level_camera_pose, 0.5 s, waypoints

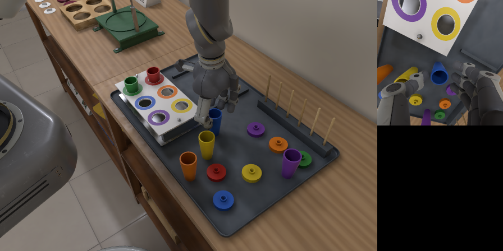R 35 602 611, 4 100 7, 51 -8 86, 54, tips 0 -40 176, 30 37 178, 0 37 178, -30 37 178. Camera 690, -4 73 68, 100 6 0
R509650403504600507551492586054t500500500i500500500m500500500r500500500

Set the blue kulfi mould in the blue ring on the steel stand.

R509651403504600507551492586044t500502500i500499500m500499500r500499500
